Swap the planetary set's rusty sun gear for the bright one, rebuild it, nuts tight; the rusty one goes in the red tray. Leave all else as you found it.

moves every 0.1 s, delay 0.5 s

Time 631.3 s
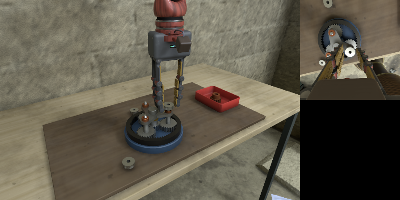C528 R514564365500600500587500549038e561411323

R501499499501440500500
R500498499501441500500
R501498499501441500500
R501498500501441500500
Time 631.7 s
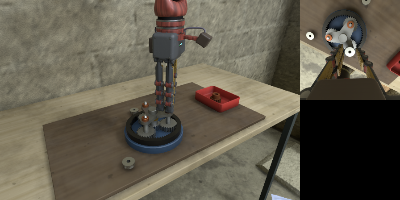C528 R514564365500600500523500597038e561411323

R501499500500441500500
R501498500500441500500
R500498499501440500500
R500498499501444500480
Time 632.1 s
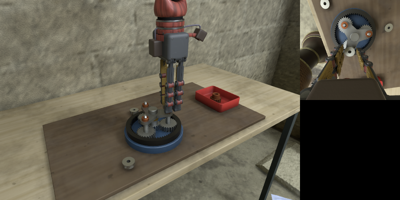C528 R514564365500600500436500577038e561411323

R501499499500462500500
R501499500500483500500
R501498500500496500500
hold
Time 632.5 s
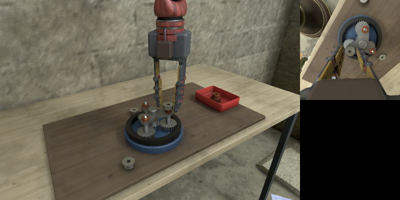C528 R514564365500600500401500516038e561411323

R501498499
hold
hold
hold
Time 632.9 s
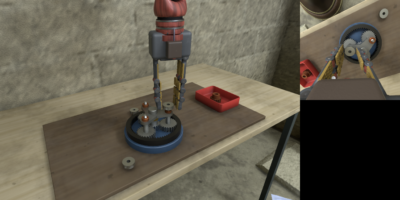C528 R514564365500600500402500482035e561411323

hold
hold
hold
R501499499
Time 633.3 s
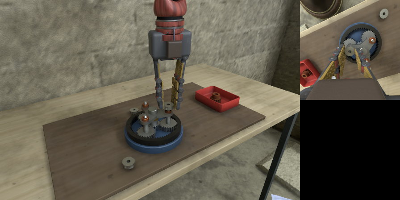C528 R514564365500600500402500482027e561411323

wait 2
R501499498500521500500
R501499498500543500500
R501499498500556500500
R501499499499557501500
R501499499499557501500
R501499499499557501500
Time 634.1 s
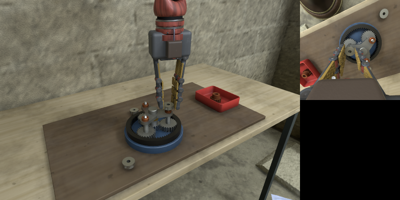C528 R514564365500600500400500499027e561411323

R500499499500556500500
R500499499500556500500
R500499499500556500500
R500499499499557501500
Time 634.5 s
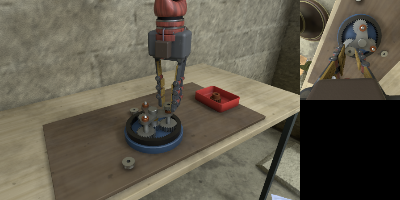C528 R514564365500600500422500563027e561411323

R500499499499557501500
R500499500499556501500
R500499500499556501500
R500499500500556501500
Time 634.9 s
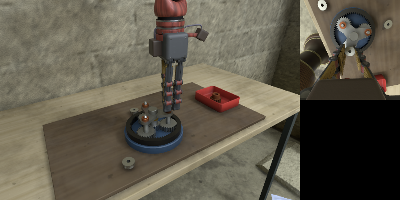C528 R514564365501600501488499599027e561411323

R500499500500557501500
R500499500500557501500
R500499500500557501500
R500499501500556501500
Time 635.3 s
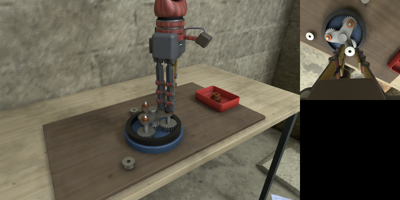C528 R514564365500600500561500579027e561411323

R501499501500556501500
R501499501500556501500
R501499501500557501500
R501499501500554501500
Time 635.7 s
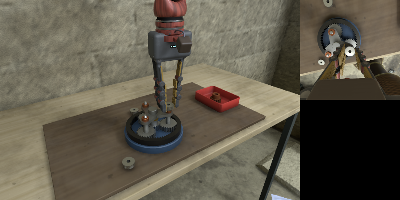C528 R514564365501600501599499512027e561411323

R501499501500539501500
R502499500500523501500
R502499500501514501500
R502499500501513500500
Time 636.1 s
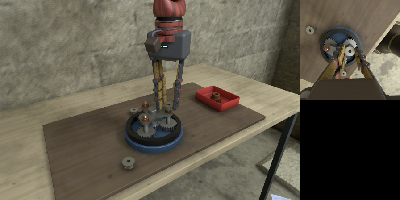C528 R513564365501600500579499439027e561411323

R502499500501512500500
R502499500500512500500
R502499500500512500500
R502499500500512500500
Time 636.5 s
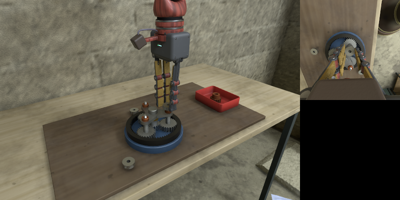C528 R513564365500600500548500413027e561411323

R502499500500512500500
R502499500500512500500
R502499500500509500500
R501499500500507500500
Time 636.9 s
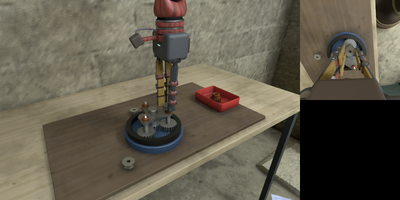C528 R513564365500600500533500406027e561411323

R501498500500500500500
hold
hold
hold
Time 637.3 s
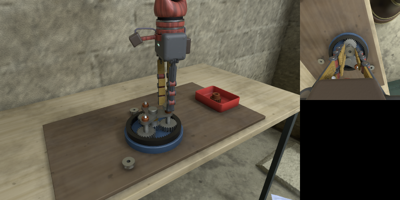C528 R514564365500600500519500402027e561411323

hold
R501498500500499500515
hold
hold
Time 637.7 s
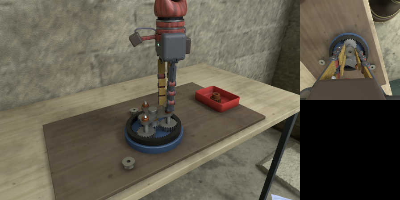C528 R514564365500600500518500402027e561411323

hold
hold
hold
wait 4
R501491499501499500500
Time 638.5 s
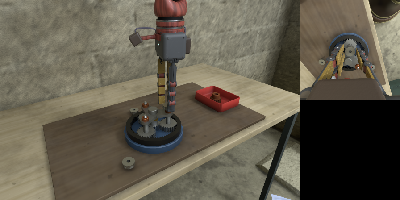C528 R514564365500600500519500402042e561411323

R499484497501494500500
R491482488501474500500
R483488478500454500500
R475494469500442500500
R471499464500440500500
R469505462500440500500
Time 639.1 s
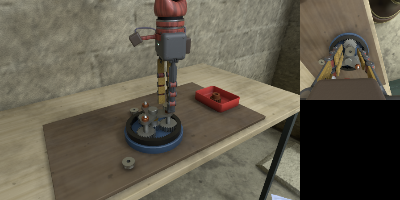C528 R513561365500600501522501402042e562409321

R470510462500440500500
R472517464500440500500
R474524468500440500500
R479532474500440500500
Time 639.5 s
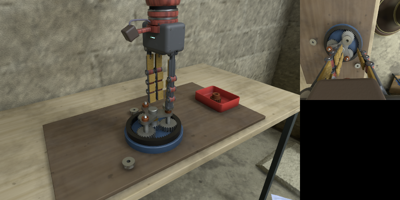C528 R506559356500600501574501432042e559408315

R485536481500440500500
R492532489500440501500
R498524496500444501500
R501512500500463501500
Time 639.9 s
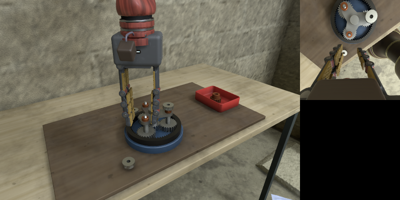C528 R494564341500600501600500509042e550413310

R502504500500484501500
hold
hold
hold
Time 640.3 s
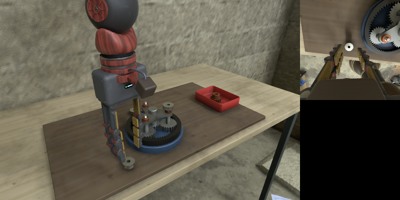C528 R488578334500600501553499585042e541421310

hold
hold
R501498502
hold
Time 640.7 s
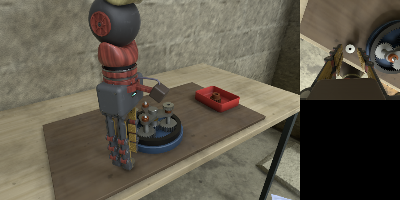C528 R488580334499600501540500591042e541422311

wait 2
R501503500
R501508500499500499500
R501511500
R501510501500500500481
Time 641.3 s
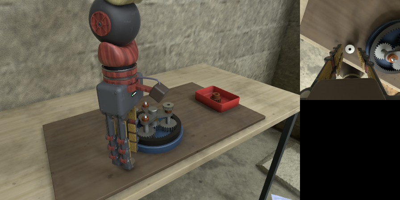C528 R488580335499600501541500591042e541422311

R501506501
R502502500
R501499500
hold
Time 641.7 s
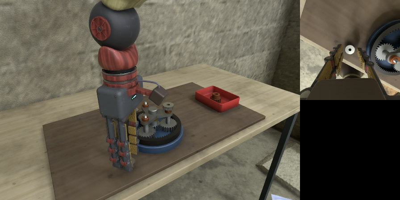C528 R488583335501600500541500591042e539424312

hold
hold
hold
hold
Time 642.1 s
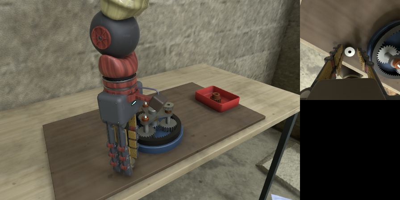C528 R488585335500600500541500591041e538426312

hold
R502491500500492500500
R502483501500481500500
R501475502500465500500
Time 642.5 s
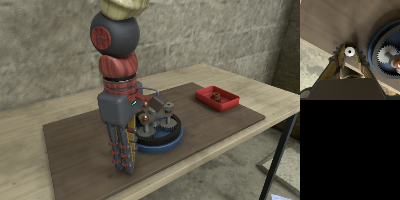C528 R488585335500600500541500591027e538426312

R502473503500454500500
R504472506500447500500
R505473508500445500500
R506474511500445500500
R507476513501445500500
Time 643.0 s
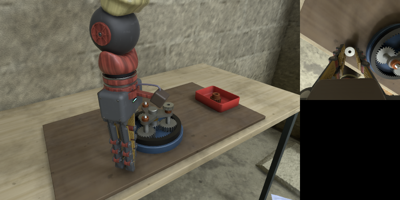C528 R488581335500600500525500597027e541422311

R509478516501445500500
R510480518501445500500
R511483521500445500500
R511486522500445500500
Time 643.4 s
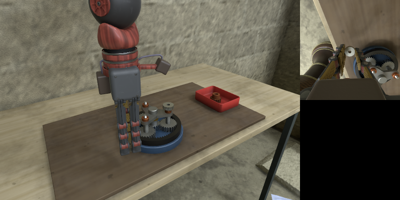C528 R489571337500600500454500589027e546416310

R512491524501445500500
R512494523501446500500
R511499520501451500500
R509503516501458500500
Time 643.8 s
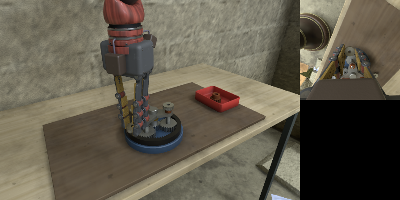C528 R492563344500600500405500532027e552412312

R506504508501474500500
R503501503
hold
R501498499500500500500
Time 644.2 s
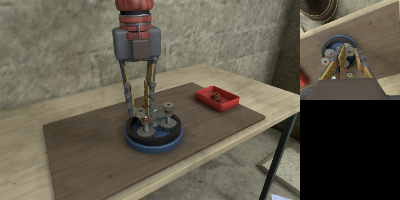C528 R497560354500600500412500452027e554411316

hold
hold
R501499500
R501500500
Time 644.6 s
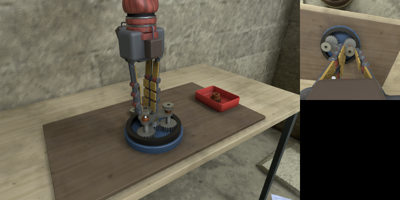C528 R498561356500600500425500434027e554412317

R501502499
R501503499
R501503499
R501502500
R501498500500500500500
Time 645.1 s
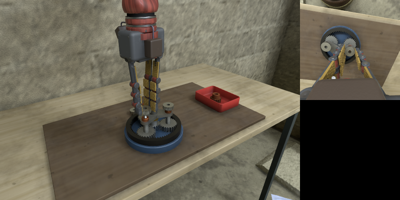C528 R498562356500600500425500433027e554412317

hold
hold
hold
hold
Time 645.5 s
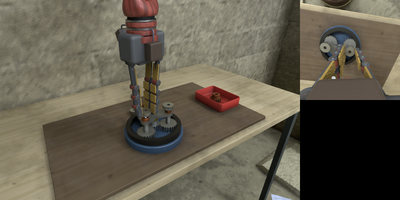C528 R498563356500600500425500433027e554413318

hold
R501498500500523500500
R501498500500546500500
R501498500500559500500
R501498500499559500500
R501498500499560500500
R501498500499560500500
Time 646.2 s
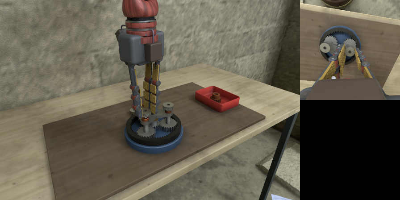C528 R498563356500600500414500449027e554413318

R501498499500560500500
R501498499500560500500
R501498499500560500500
R501498499499560501500
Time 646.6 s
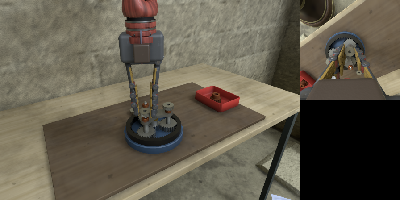C528 R498563356500600500404500529027e553413318

R501498499499560501500
R501498499499560500500
R501498499499560500500
R501498499499560500500
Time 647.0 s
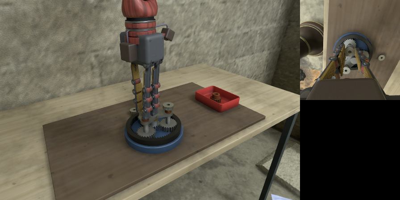C528 R498563356501600501456500590027e553413318

R501498499500560501500
R501498499500560500500
R501498499499560501500
R500498499499559501500
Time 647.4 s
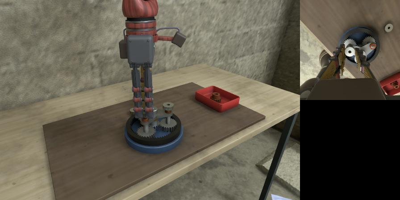C528 R498563356501600500527500596027e553413318

R500498499499560501500
R500498499500560500500
R500498499500560500500
R500498499500560500500
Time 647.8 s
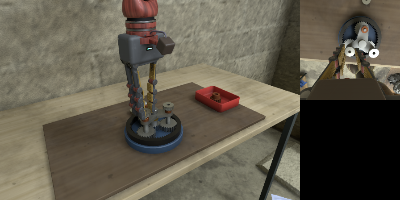C528 R498563356501600500589499545027e553413318

R500498500499560501500
R501498500500560501500
R501498500500560501500
R500498500500560500500
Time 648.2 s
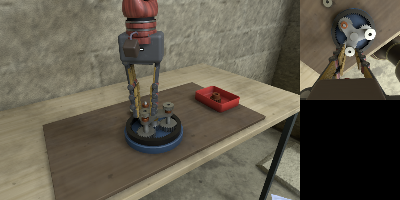C528 R498563356501600500590499456027e553413318

R501498500500560500500
R501498500500556500510
R501498500500536501500
R501498501500510501500
